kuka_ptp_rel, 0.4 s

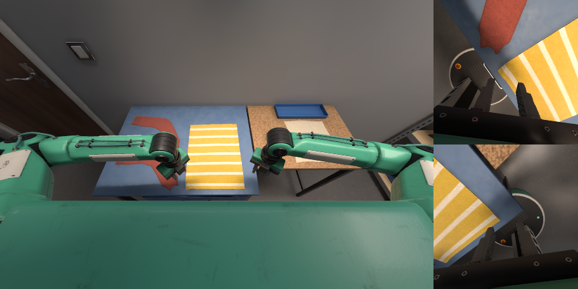R joints 55 52 -81 134 66 -89 -70, 354 -182 328, -9 5 -100, -50 -86 0, 36. L joints 60 47 -89 135 61 -90 137, 351 157 328, 0 0 -100, 75 -66 0, 36. Torso joints 726. Base. Head 0 57. Camera 124 0 908, 54 0 -84, 0 -100 0

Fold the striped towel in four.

R: PTP_REL {A1 -1.34, A2 -5.43, A3 -0.04, A4 -0.81, A5 -2.73, A6 -2.16, A7 12.86}
L: PTP_REL {A1 2.97, A2 -0.49, A3 -1.38, A4 -4.81, A5 1.01, A6 2.91, A7 -11.60}
SET_torso({t1 -1.3})
